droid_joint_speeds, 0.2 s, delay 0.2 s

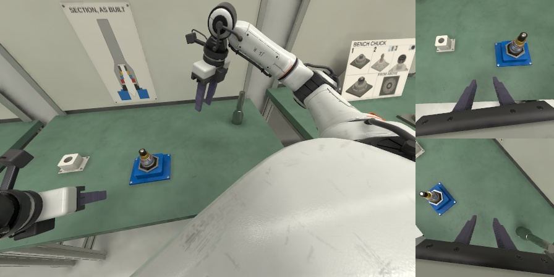R joints 70 61 -46 103 -99 104 25, 493 -343 999, 23 7 -97, 18 -98 -3, 49. L joints 57 40 -58 126 -126 93 46, 455 104 901, 41 -21 -89, -44 -90 0, 49. Torso joints 331. Base. Camera 130 -52 1300, 52 -45 -73, -65 -76 0

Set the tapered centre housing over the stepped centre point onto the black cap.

[0.33, 0.15, -0.21, -0.70, 0.00, 0.20, -0.62, 0.62, 0.01, -0.01, 0.00, 0.00, 0.01, 0.01, 0.00, 0.62, -0.003, 0.000, 0.000, 0.00]
